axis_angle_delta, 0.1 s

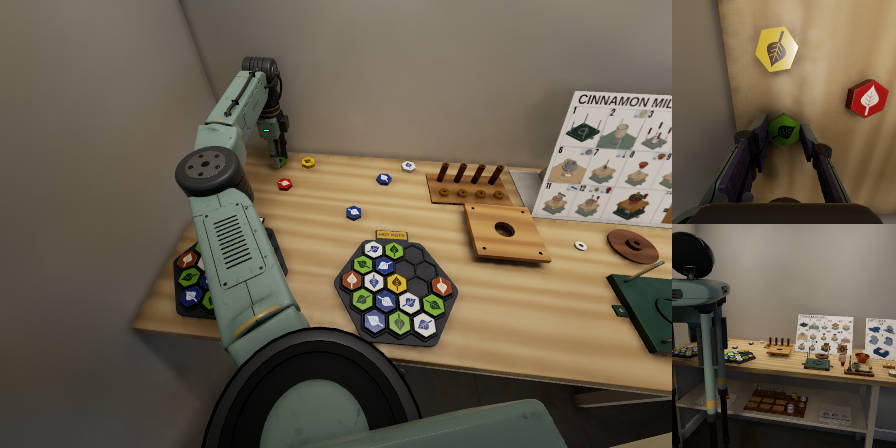R 921 48 26, 0 0 -100, -96 29 0, 39. Base. Head -10 52. Camera 230 -13 542, 61 -11 -79, -17 -98 0

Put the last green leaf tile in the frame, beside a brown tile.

position: -0.7 -0.5 2.0; rotation: 0.00 0.00 1.00 1.2; gripper: 3.0
